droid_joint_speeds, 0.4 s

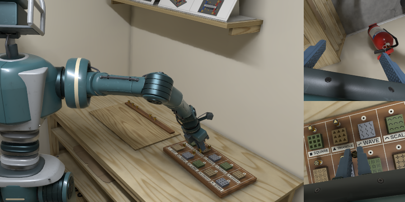R joints 69 131 -110 104 -114 29 52, 118 -705 964, 25 -43 -87, -86 -51 0, 12. L joints 157 37 -113 101 -36 102 -121, 316 156 1373, 0 0 -100, 0 100 0, 110. Torso joints 491. Base. Camera -1032 -379 1688, 91 -8 -41, -7 -100 5

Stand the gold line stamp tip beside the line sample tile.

[0.00, -0.02, -0.20, -0.20, 0.16, -0.25, -0.21, 0.93, 0.00, 0.00, 0.00, 0.00, 0.00, 0.00, 0.00, 0.00, 0.000, 0.000, 0.000, 0.000]
